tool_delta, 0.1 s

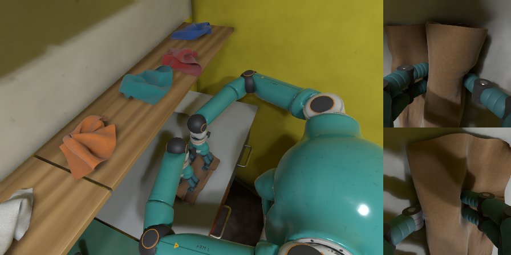R -25 820 585, 0 100 -3, 86 -1 -51, 33, tips 0 -26 145, 12 23 146, -12 25 147. L -88 819 485, 1 100 1, -87 1 49, 38, tips 0 27 145, 12 -26 146, -12 -29 147. Base. Camera 1659, -5 71 70, 100 7 0

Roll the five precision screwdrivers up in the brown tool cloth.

R500500496500500500483t500503499i500499500m500496499 L499501497500500500489t500494498i500502499m500507499 B500500500
